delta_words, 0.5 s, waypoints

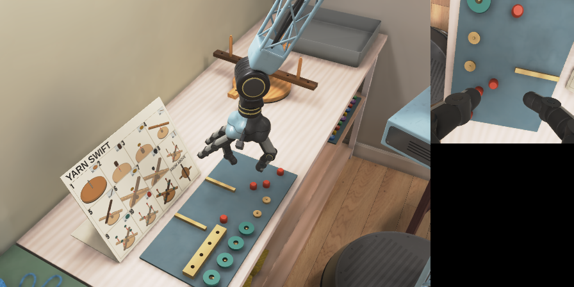R 82 869 927, -1 100 1, -94 -1 35, 54, tips 0 -40 176, 30 124 157, 0 38 178, -30 125 157. Base. Camera 1006, 0 65 76, 100 1 0

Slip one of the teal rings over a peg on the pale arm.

R left 4 down 43 near 131 cw 8 open 1t500500500i500499501m500501500r500500500 B500500500
